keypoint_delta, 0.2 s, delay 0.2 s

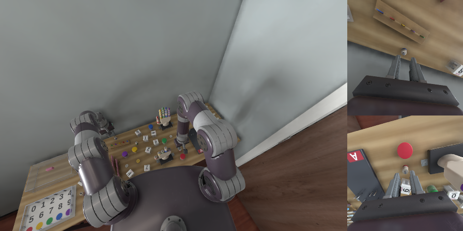R 55 827 342, 0 100 -1, -92 0 -39, 27. L -495 826 445, -1 100 0, -82 0 -57, 27. Base. Camera 902, 0 79 61, 100 0 0

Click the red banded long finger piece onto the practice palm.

R498539501501499500501499499 L504517502499500498500500496 B500500500
